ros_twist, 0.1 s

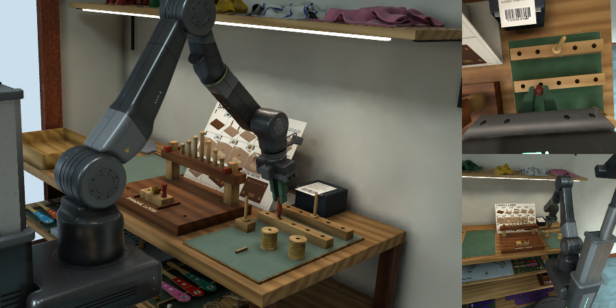R 612 -64 98, 26 0 -97, -1 -100 0, 16. Base. Camera -524 -1056 626, 66 70 -26, 73 -68 5

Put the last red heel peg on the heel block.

twist: {linear: {x: -0.089, y: 0.163, z: 0.099}, angular: {x: 0.00, y: 0.00, z: 0.00}}
gripper: {position: 0.000}
cmd_vel: {linear: {x: 0.000, y: 0.000}, angular: {z: 0.00}}
